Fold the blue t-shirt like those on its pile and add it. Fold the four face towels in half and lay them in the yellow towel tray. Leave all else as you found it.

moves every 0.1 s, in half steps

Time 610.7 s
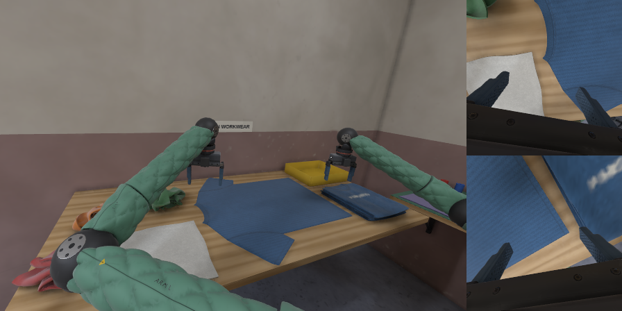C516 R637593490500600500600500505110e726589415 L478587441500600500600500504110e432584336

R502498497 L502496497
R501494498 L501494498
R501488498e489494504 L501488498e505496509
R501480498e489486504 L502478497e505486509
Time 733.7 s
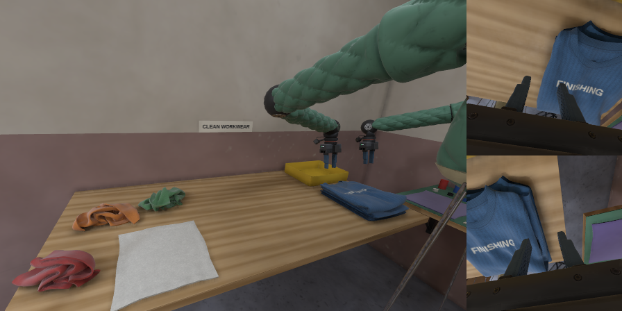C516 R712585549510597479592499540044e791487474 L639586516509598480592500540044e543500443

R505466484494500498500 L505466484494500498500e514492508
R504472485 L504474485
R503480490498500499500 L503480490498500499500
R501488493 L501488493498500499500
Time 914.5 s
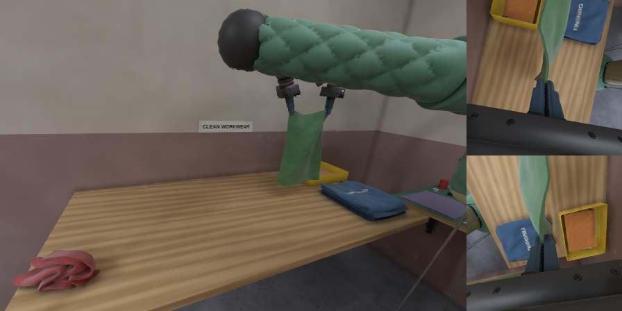C516 R624515524498600504460495591003e752453533 L572515501537591521540505409002e508471370

R530494526 L530494524e506494543
R536494531e520506501 L535494530e509494550
R539494534e523504500 L538492533
R539496531 L536494531503498500500
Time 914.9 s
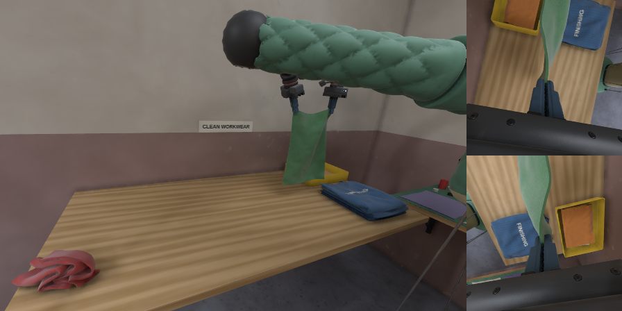C516 R631515531497600504460495591003e759453533 L579515508537591521540505409002e509468378

R538496530503502500500 L535494530
R536496531 L533494532
R536494531 L535494533
R538496533 L536496531
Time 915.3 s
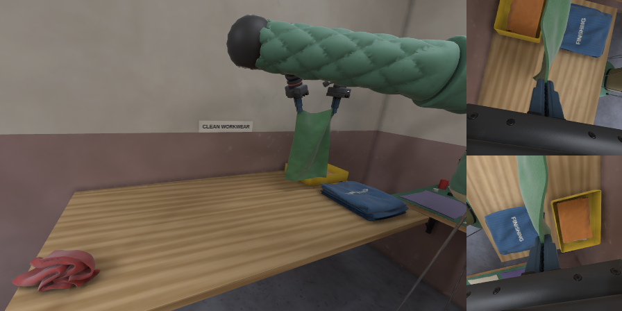C516 R639514538498600505460494592003e767454533 L586514515537590522541506409002e511468387

R538496533e521508499 L536496531e516494556
R539496534e521508499 L538496533e518492558
R539494531e520512501 L538494530
R539496531e520514501 L538496530
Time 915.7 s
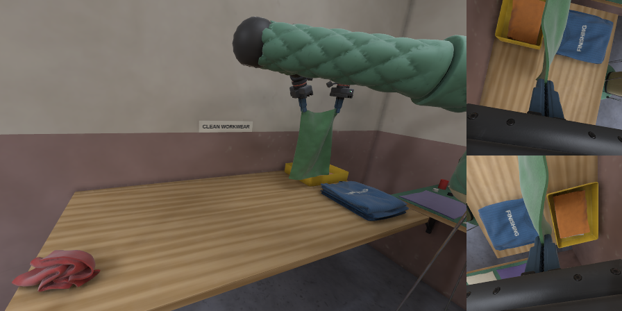C516 R647514546498600505460494592003e774455532 L594514523537590522541506409002e514465397

R536496531e518512499 L536496531
R536498531e518512499 L536496531502498501500
R538496533502500501500 L536496531
R541496532 L536496531
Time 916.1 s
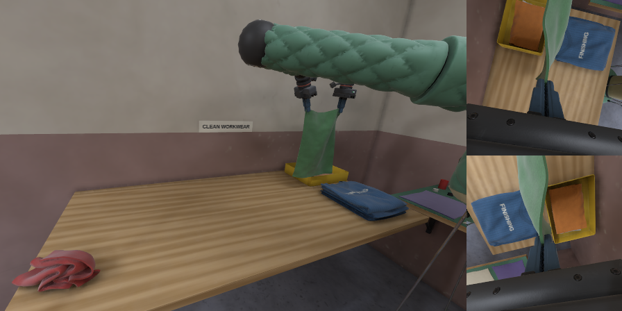C516 R655514553497600506460494591003e781456531 L601514530536590523541506409002e518464406

R541496532 L538496530
R538496530 L538496530
R538496530 L536496531e528502555
R536498531503502500500e512506497 L536496531e527498552
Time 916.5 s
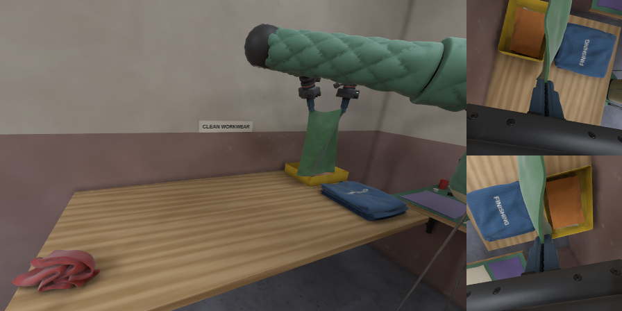C516 R663514561497600506460494592003e788458529 L609514538536590523541506409002e523463415

R538498533 L538496530e529502554
R541496532 L539496531503500500500e530506555
R544498535 L541498535e534506557
R545498536 L543498536e537506560
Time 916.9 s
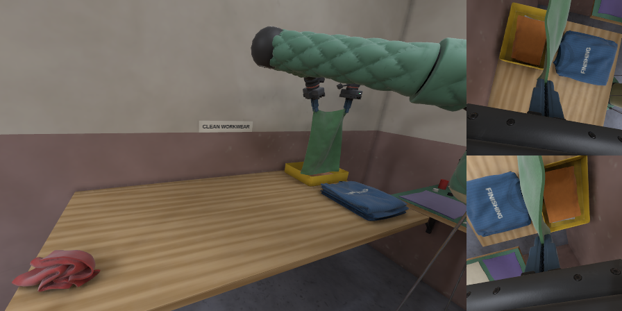C516 R672514569497600507461493592003e795459528 L618514546536590524541507409002e528462424

R546498539502500501500 L544498538502498501500e540506562
R547500537 L545500536e541508561
R545498536 L544500535e541510558
R545498536503500500500 L544500535e542508556
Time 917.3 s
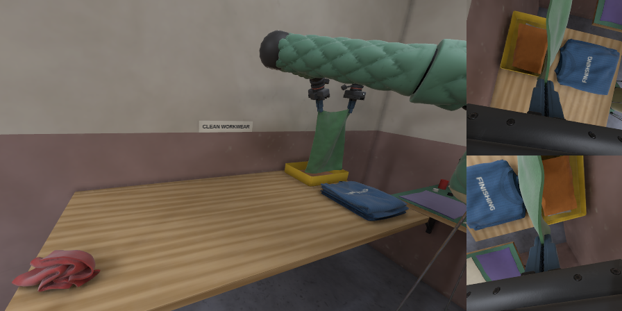C516 R683515578497600507460492592003e802460525 L628515554536590524542508409002e536461435

R541500532 L538498533
R536500531 L536500531
R532500528 L532502528503500500500
R528502522 L527502524
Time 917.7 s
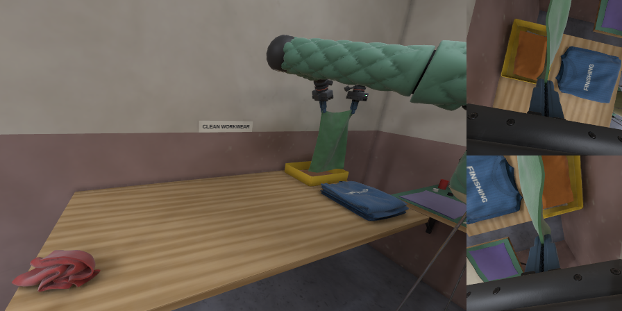C516 R691516586497600508460492591003e806462524 L636516562536590525542508409002e542462443

R520502516 L518502517
R513504513 L514506511e524508527
R507516508 L508516506e520514523
R503528502 L502528501
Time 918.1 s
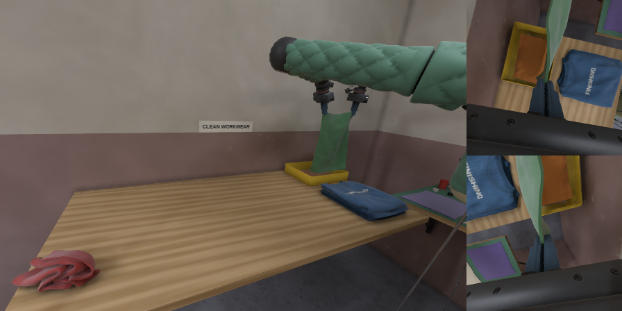C516 R694519589497600508460492591003e808464523 L639519565536590525542509409002e546462446

R500532500e485514509 L500532500
R498526499 L500526500
R500512497 L500514497
hold
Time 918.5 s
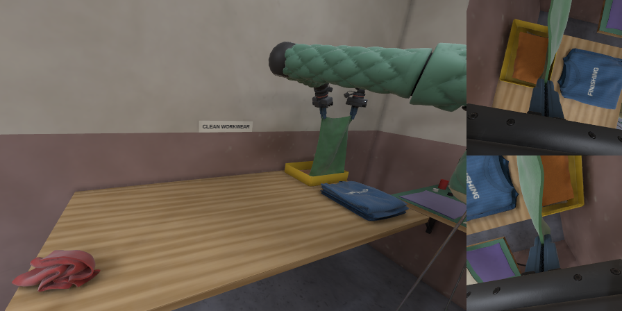C516 R694525589497600508460492591003e808466524 L639525566536590525542508409002e546465447

R499496494
hold
hold
hold
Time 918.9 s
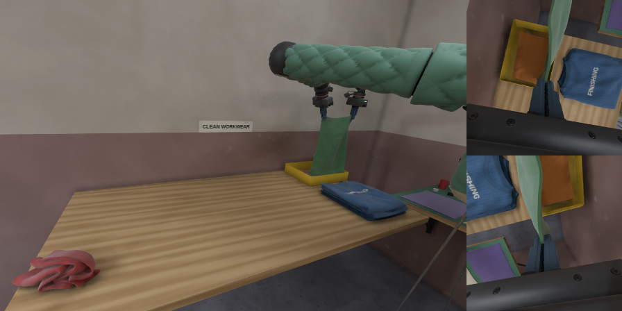C516 R694525589497600508460491591003e808466524 L639524565536590525542509409002e546465447

R497496498 L497498498
R494496498 L495498496
hold
L497496495
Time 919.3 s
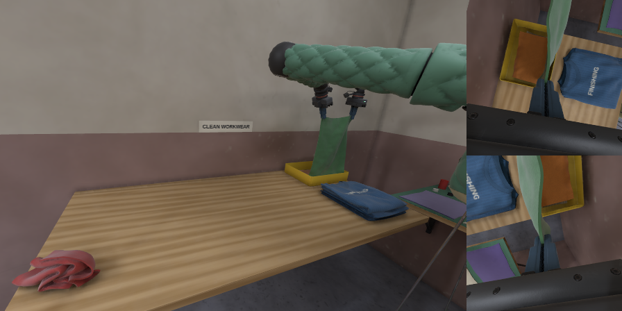C516 R694525589497600508460492591003e808466524 L638525565536590525542508409002e545466447

hold
hold
hold
L500496497
hold
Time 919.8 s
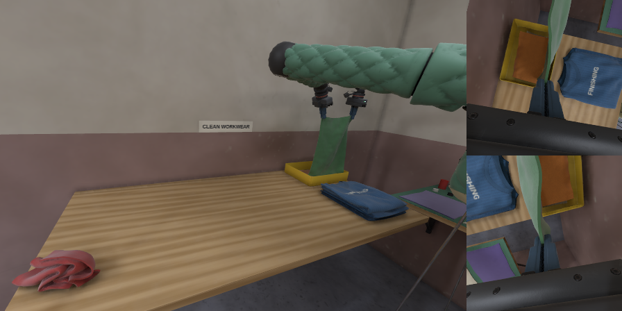C516 R694525589497600508460491591003e808466524 L638524565536590525542508409002e545466447

hold
hold
hold
hold
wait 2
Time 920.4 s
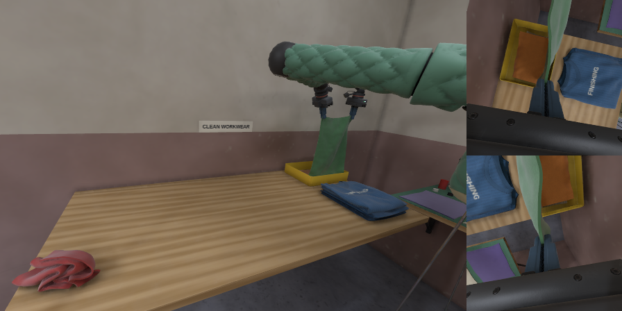C516 R694525589497600508460491591003e808466524 L638524565536590525542508409002e545465447

hold
hold
L499498494
R500502497 L503504487
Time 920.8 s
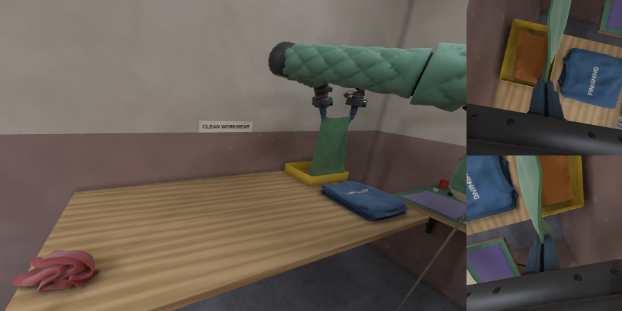C516 R694525589497600508460491591003e808466524 L639525565536590525542509409002e545466447

R500508500 L503510480
R499516504 L504518475
R497520508 L505524478499500502500
R496522512502500501500 L502524488e510516513
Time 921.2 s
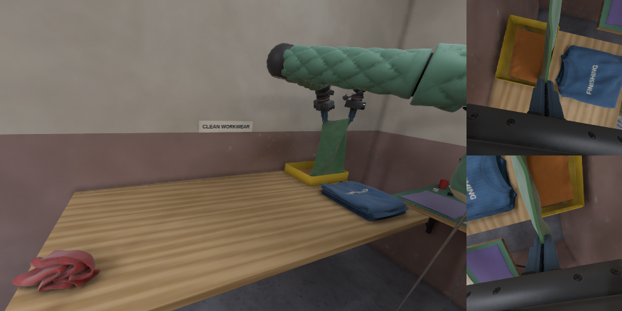C516 R693529591497600508460491591003e807468524 L640530561535590524541508409002e544467446

R493520515 L497520500
R490516515502500501500 L490516515502498501500
R488514518504500501500 L484516526504498501500
R488512521504500501500e465508515 L484514530504498501500
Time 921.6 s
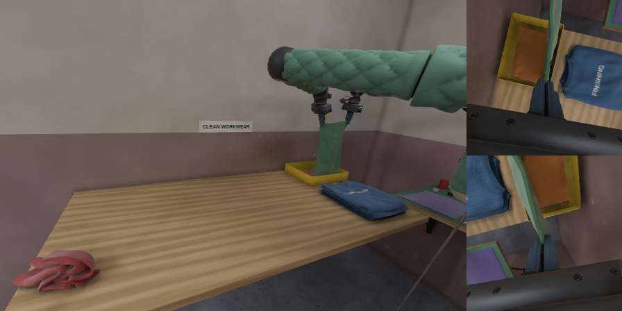C516 R692534596496599510460490591003e805470526 L638534566534590526542510410002e545469447

R488512521504500501500 L485512529504498501500
R487510520505500504500 L485510529
R489510520505500504500 L486510527504500501500e523520526
R489510520 L486512527506498502500
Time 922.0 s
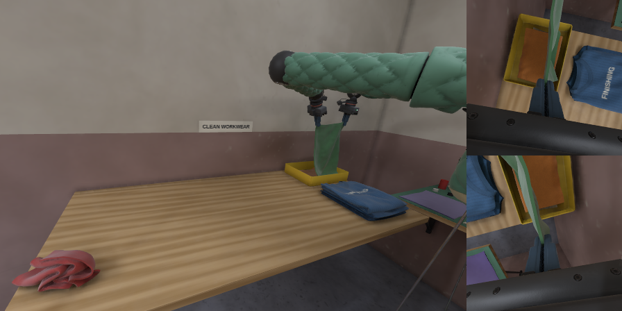C516 R689537601494599512460487591003e802471527 L635538573534590528542512410002e547472450

R488512518504502501500 L484512526
R488514518504502501500 L486516524503500502500
R489516520504500501500 L486516524503500502500
R489518520 L487518523504498501500
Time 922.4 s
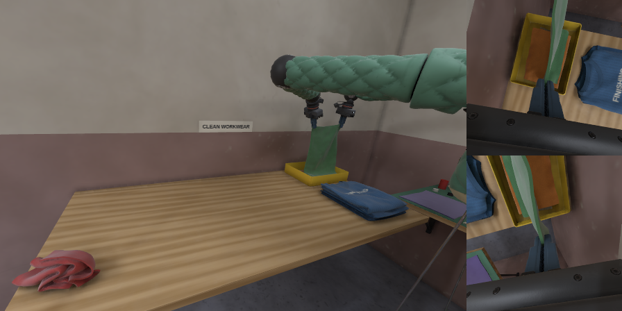C516 R687542607494599514461485591003e798473529 L632542579532590530543515411002e549475452

R488518518503500502500 L487520523
R489518517504500501500 L488520521
R492520517504500501500 L488518521503500502500e525526523
R491520518e460514514 L488520521e530524524
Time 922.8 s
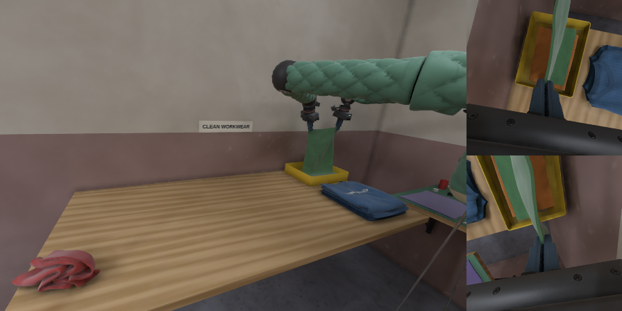C516 R685547611493598516461482590003e794476530 L629547585531589532543517411002e552478455

R491520518503500502500 L489520520504498501500
R488520516504500501500 L489524520
R490524515 L487526520
R489522517504500501500 L487522520504498501500
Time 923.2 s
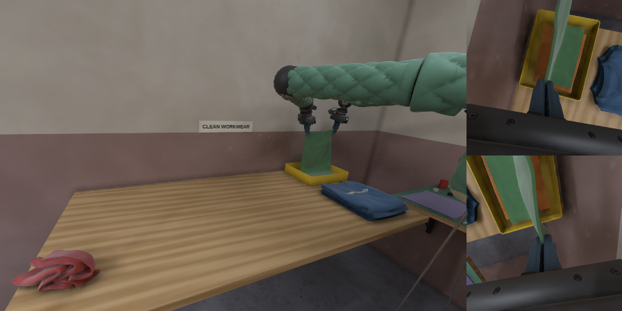C516 R683553616492598518461481590003e790478532 L627553590531589533543518412002e554482457

R490524515 L489522520
R490522515503500502500 L491522518503500502500
R490522515 L491524518503500502500e533532526
R493524515504500501500 L489524517e531530522
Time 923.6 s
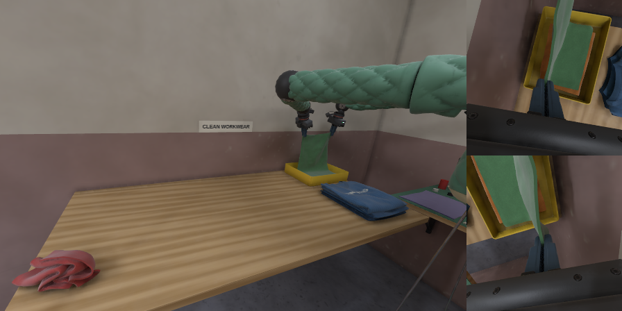C516 R681559620491598519461479589003e787482533 L625559595530589535543520412002e557486460

R492526517 L489526517504498501500
R490524515 L489526517
R489524514503502502500e456520511 L490526515
R490526515e454524509 L489524517503500502500
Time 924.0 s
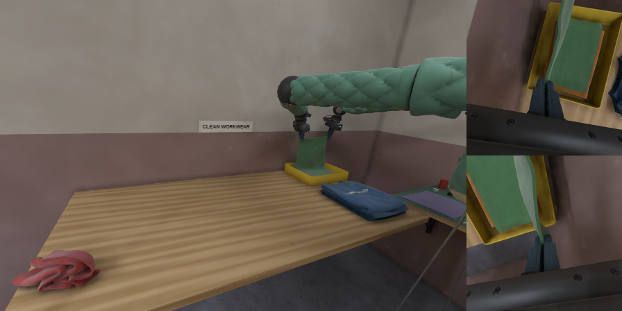C516 R679566624490597521462477589003e783484534 L623566600529588537544522413002e560491462

R493524515504500501500 L490526515
R492526514 L492528514504498501500
R492526514504500501500 L493526515
R490528513 L492526514504498501500
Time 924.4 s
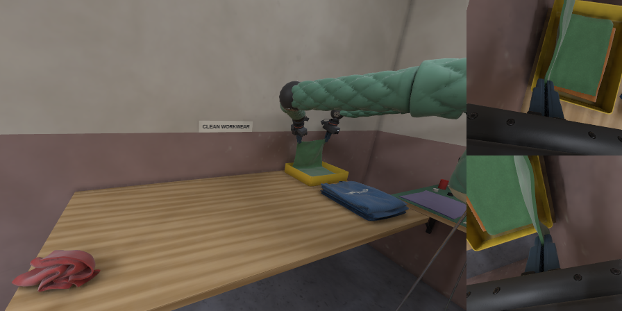C516 R677573628490597523461475589003e779488535 L621573604529588539544524413002e563495464

R492528514504500501500 L490528513
R492526514 L490528513503500502500
R492526514503500502500 L492526514e546536526
R493520509 L495520509
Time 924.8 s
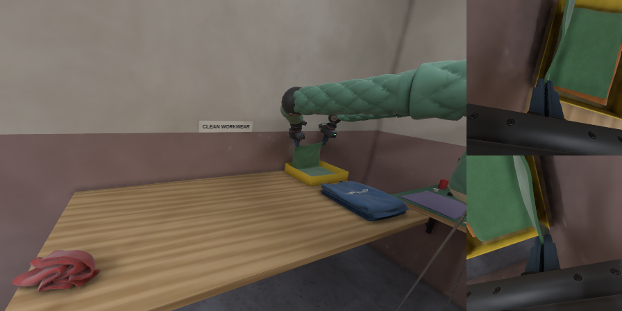C516 R676580632489596525462473588003e775493535 L619580608528587540544526414002e566500466

R498512506 L496512505503498500500
R497504500503500500500
L497498498502500501500
hold
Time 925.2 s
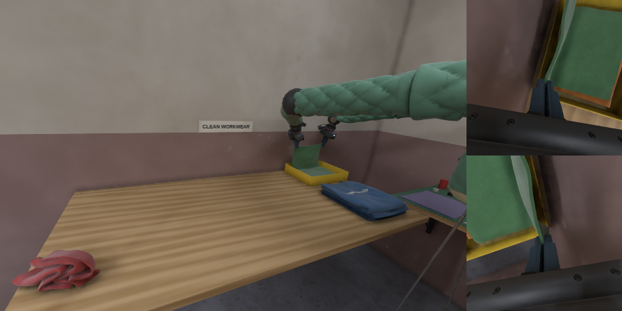C516 R675581633489596526462472588003e774494535 L619581608527587541544526414002e567501466

hold
hold
hold
hold
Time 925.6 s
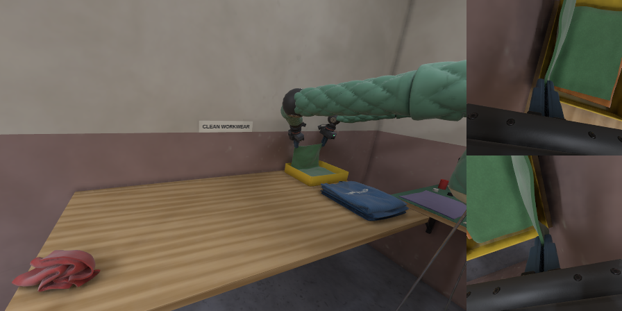C516 R675581633489596525462472588003e774494535 L619582608527587541544526414002e568501466

hold
hold
hold
hold
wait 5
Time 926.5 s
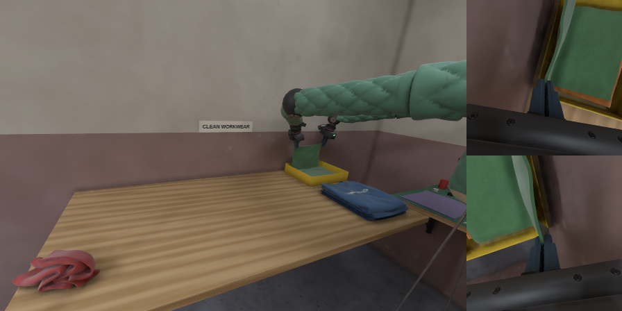C516 R675581633489596525462472588003e774494535 L619582608527587541544526414002e568501466

R503496490500500500500e475508503 L503496487
R508498481 L507498478
R514500470498500499500 L512500472500500500500
R517504465 L517502465498500499500
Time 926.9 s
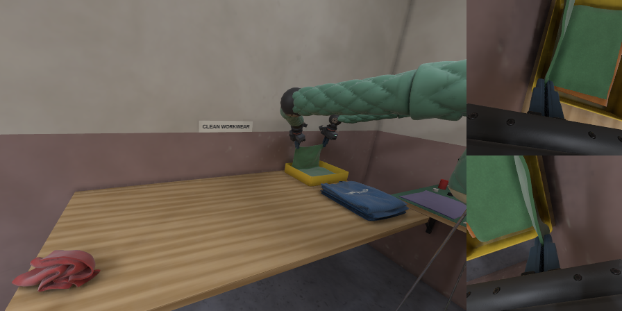C516 R677582629489596525461473588003e777493535 L620582605527587541544526414002e565501464

R517506465497500500500 L519506464497500498500
R519510464496500499500 L517510462e506516502
R517512465 L516512464498502499500e506516502
R513512467498500499500 L516510467498502499500e508518503
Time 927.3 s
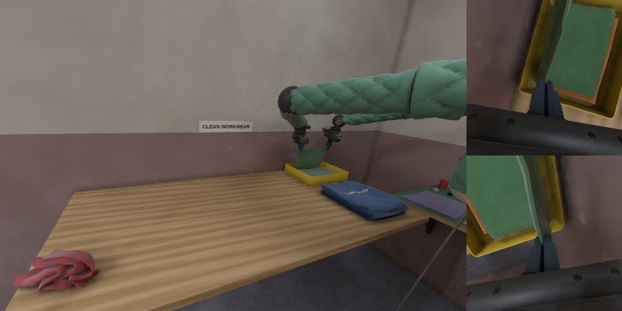C516 R681585622490597523461475589003e783494533 L624585597528587539544524414002e561500462

R513514467497500498500 L516514467
R515516466 L513514467498500499500
R513518467497500500500e494514501 L511518467496500499500
R516520470497500500500 L513520467
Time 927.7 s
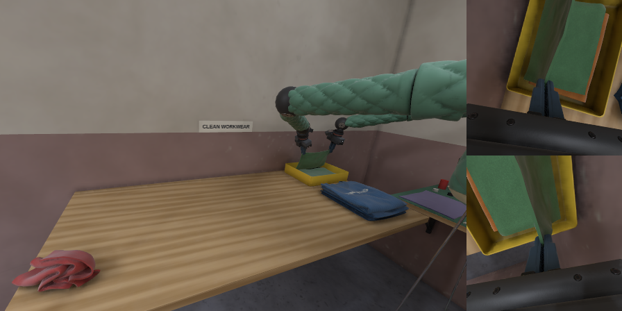C516 R684589616491597521461477589003e788494532 L627589591529588537544522413002e559501460

R514522470498500499500 L515524468498502499500
R514524470497500498500 L515524471498502499500
R512524469 L512524472498500499500
R512524472498500499500 L511524473498500499500e512524504
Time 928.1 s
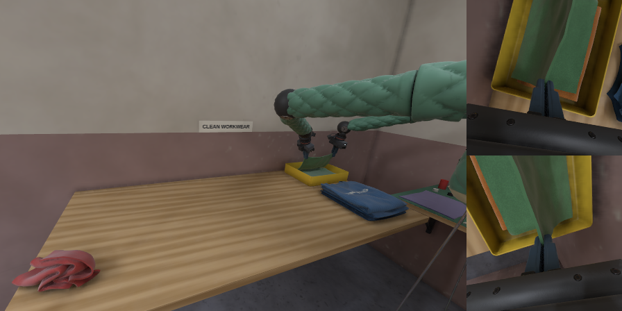C516 R687595610492598519461479590003e792496531 L631595585530588536543521412002e557504458

R512526472498500499500 L511528473497500498500e515526507
R512526476496500499500 L511526473
R512526476 L511528473497500500500
R509526476498500499500 L509526476497502500500
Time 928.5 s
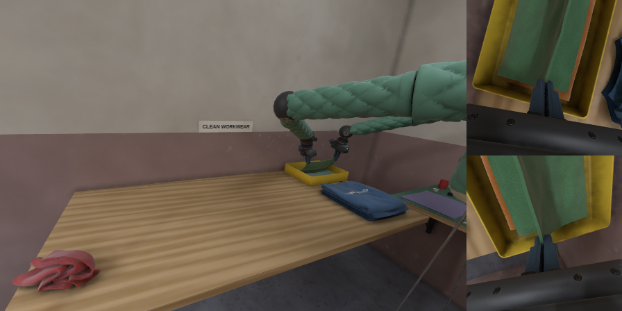C516 R690602605492598516461482590003e794499530 L633602580531589534543518412002e557506458

R509528476498500499500 L510528477
R509528476497500498500 L507528478498500499500
R509528479e483522502 L507530478497500498500
R508530481498500499500e479522504 L509530479
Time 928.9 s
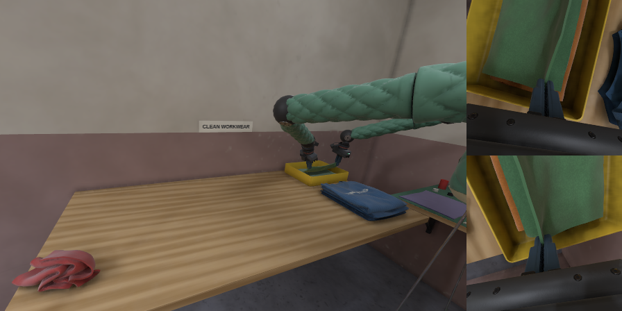C516 R692609600493599515460484590003e795502529 L635609575532589532543516411002e557510457

R508532481497500500500e479524504 L509530479498500499500
R508530481496500499500 L508530481497500500500
R505522484 L505526484497500500500
R503518487 L504518488498500499500
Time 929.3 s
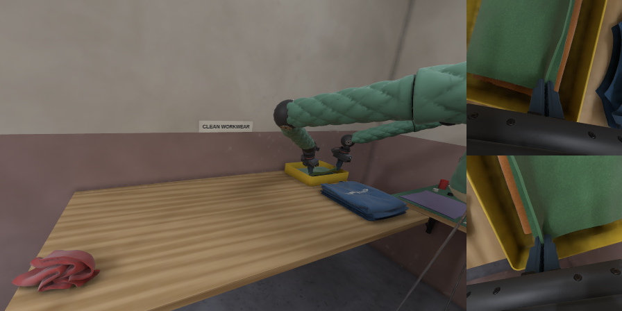C516 R694616597494599513460486591003e795504529 L637616572533590530543514411002e558514456

R502508491 L501506493
hold
hold
hold
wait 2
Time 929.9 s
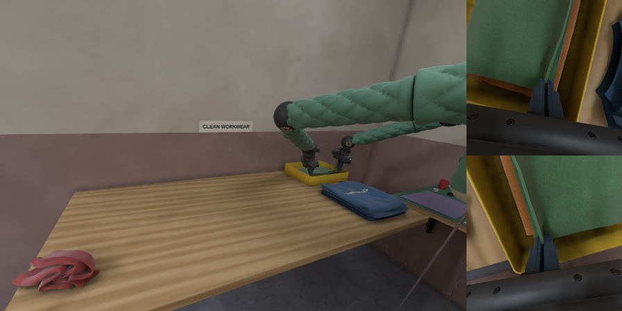C516 R694617596494599513460486591003e795505529 L637617571533590530543514411002e558515456

R500502500 L500502497e518514512
R502508504500502497500 L501508498
R502512504 L502510497498502499500
R500510503 L502508497
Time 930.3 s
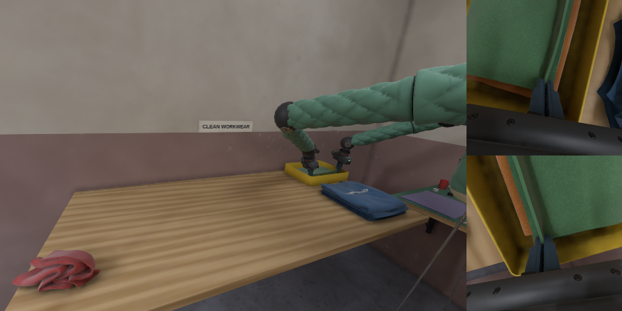C516 R695619597495599512461487591003e794506529 L638619571533590529542513410002e558516457

L501504496500500500500
hold
hold
hold
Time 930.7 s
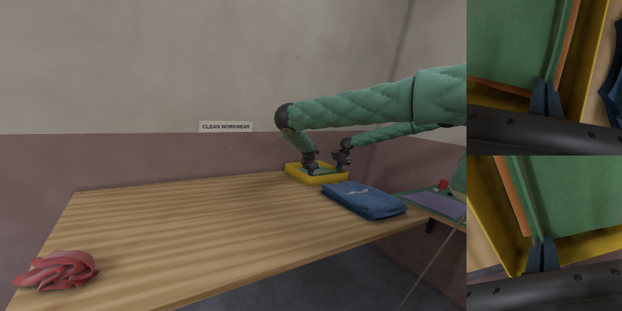C516 R695620597495599513461486591003e794507529 L638620571533590529542513410002e559516457

hold
hold
L501498498
hold
hold
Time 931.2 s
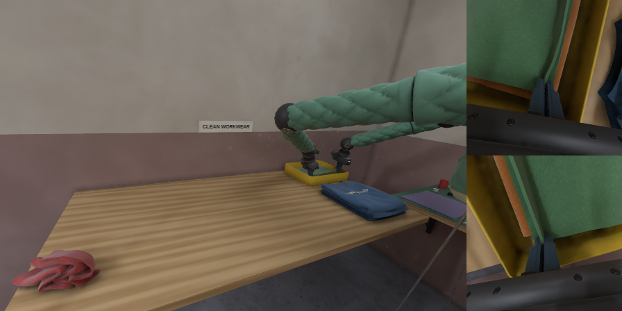C516 R695620597495599513461486591003e794507529 L638620571533590529542513410002e559516457

hold
R502496494500500500515 L502496491500500500515
R504494488500500500534 L503494487500500500534
R506492487498500499500 L504490485497500500500
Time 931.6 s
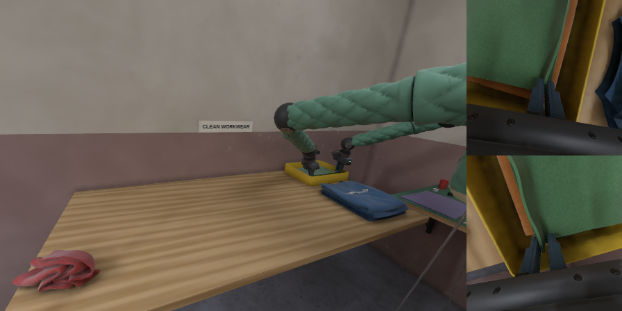C516 R695620596495599512461487591024e795507529 L639620570533590529542513410015e558516456

R503484487497498498530 L501482486496500499538
R500468487 L493468487496500502500
R500450490497500500500e491486505 L486452486495500506500e501474508
R499444494 L486444489494500508500e504466511
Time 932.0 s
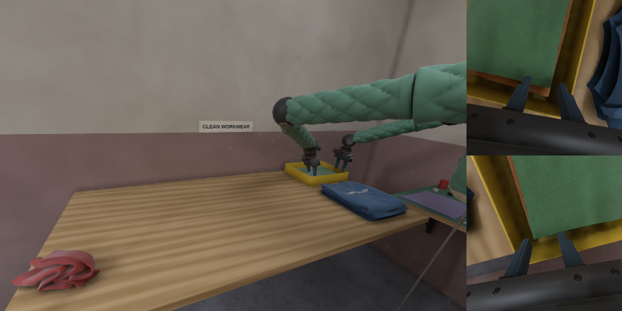C516 R696613595495599510460489591043e797503529 L637613568531592525542511410043e556511456

R498444496497500498500 L489444491493500509500e508472512
R496444499 L489448494493500509500e513476516
R493448502497500498500 L490448500493500509500e518474519
R493450505496500499500 L490450503490500510500e526476526
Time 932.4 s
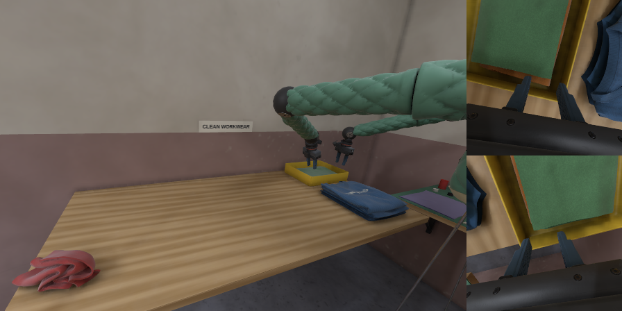C516 R695602595497600508460491591043e798498529 L635602567524595520541509409043e556501457

R492450504496500499500 L488450506488500511500e528478525
R492450507497500498500 L487452507490500513500e532480528
R490446510497500498500 L486448512490500513500e534474527
R490450513494500498500 L486452512489500514500
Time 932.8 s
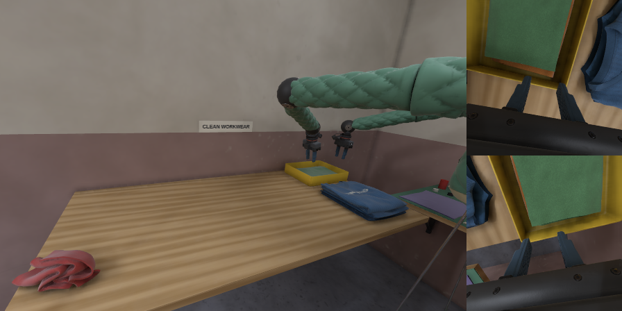C516 R693591598498600505460495591043e797494530 L632591570515598512541505409043e559492461

R490450515494500498500 L486450514488500516500
R489452517497500498500 L487452520488502516500
R489454520497500498500 L487452523488500516500
R489462517497500498500 L489462517489500514500
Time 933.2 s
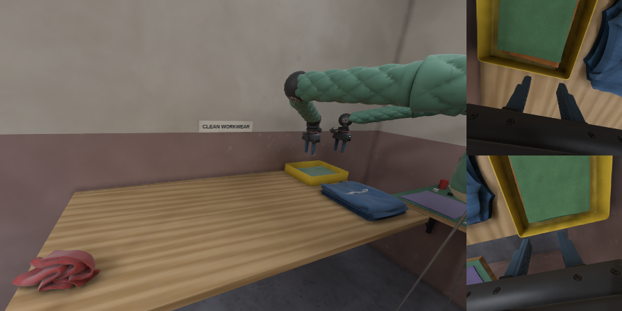C516 R691582602499600501460499591043e793490531 L629582575504600502540501408043e567486467

R491472511497500498500 L490472513494500511500
R495482503498500499500 L493482505498500506500
hold
hold
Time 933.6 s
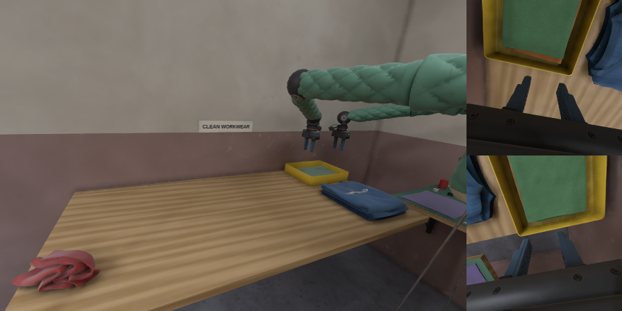C516 R690579604500600500460500592043e791489532 L628579577500600500540500408043e570483469

hold
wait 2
L500498497
R501498498
hold
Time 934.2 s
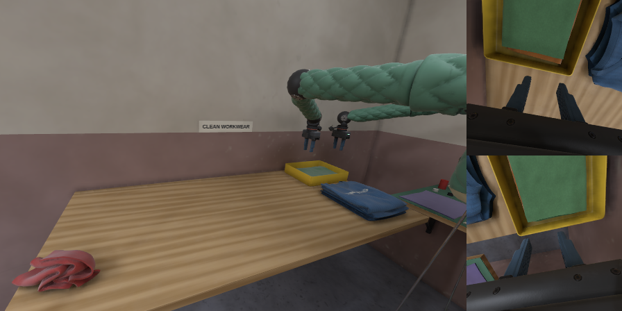C516 R690580604500600500460500592043e791489532 L628579577500600500540500408043e570483469

hold
hold
R496490489499500502500e477510507 L484494482500494500500e505508504
R494486482498500506500e488504503 L466490465500490500503e486502492
R493482474498500509500 L446486449500484500500e462500474
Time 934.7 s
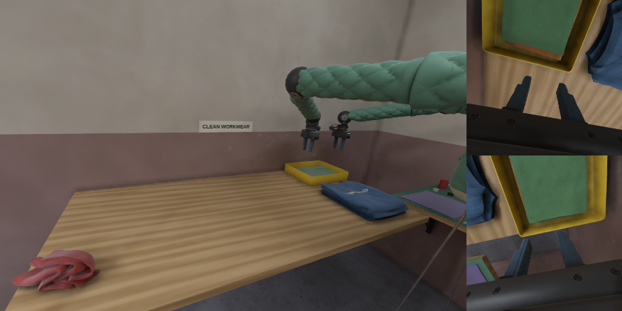C516 R690578603498600499460500592043e792488531 L625578573500600500544500410043e566481466

R491480467495500509500 L436486436500478500500e451498466
R488476467494500511500 L428484433500476500500e445490456
R489480466494500511503 L428486430500476500500e445494454
R491482467495500509500 L430488431498478499500e448500453
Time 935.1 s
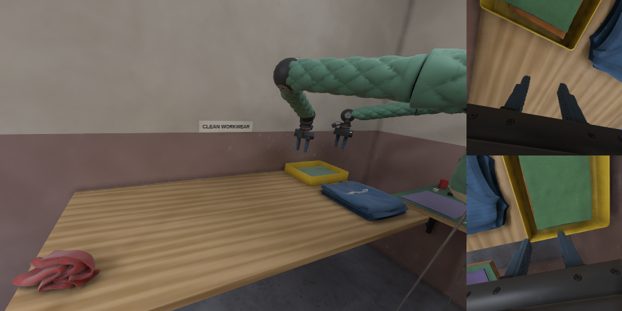C516 R688575596490599496460500592043e797488530 L610576559500600501559501419046e551476454

R489480468496500512500 L430488434498478499500e451502453
R489482468496500512500 L431490432500476500500e453500453
R491480467495500509500 L431488430500476500503e453498447
R491478467495500509500 L431490430498478499500e457498448
